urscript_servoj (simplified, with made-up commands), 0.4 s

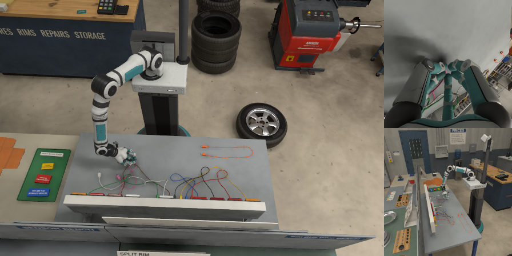R joints 30 71 91 -143 -51 53, 472 -103 870, -11 61 -79, 46 74 50, 13, tips 0 -14 145, 13 -4 145, 9 12 145, -8 12 145, -13 -4 145. Torso joints 895. Base. Camera 1194 247 2393, -55 1 -84, -4 100 4
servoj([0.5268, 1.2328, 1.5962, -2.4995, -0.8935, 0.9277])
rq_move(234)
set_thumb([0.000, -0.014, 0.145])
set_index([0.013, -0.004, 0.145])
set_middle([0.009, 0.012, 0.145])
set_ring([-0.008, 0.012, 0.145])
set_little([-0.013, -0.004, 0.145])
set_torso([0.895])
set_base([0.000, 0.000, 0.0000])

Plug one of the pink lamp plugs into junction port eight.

servoj([0.5449, 1.2120, 1.6617, -2.4905, -0.8614, 0.8869])
rq_move(229)
set_thumb([0.000, -0.016, 0.147])
set_index([0.015, -0.005, 0.147])
set_middle([0.009, 0.013, 0.147])
set_ring([-0.009, 0.013, 0.147])
set_little([-0.015, -0.005, 0.147])
